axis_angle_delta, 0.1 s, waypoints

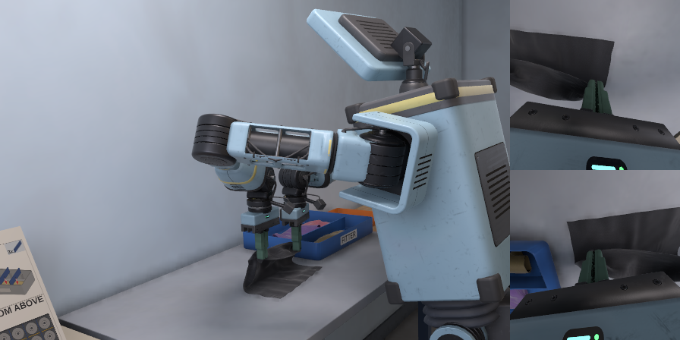R 417 -39 81, 0 0 -100, -23 97 0, 3. L 413 138 105, 1 -1 -100, 1 100 -1, 2. Base. Camera -451 1272 534, 60 -78 -14, -79 -60 -5

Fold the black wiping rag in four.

right position: -0.9 0.0 -0.5; rotation: 0.04 -0.61 -0.79 0.5; gripper: 0.3
left position: -1.2 0.0 -0.6; rotation: 0.90 0.18 -0.40 0.9; gripper: 0.0
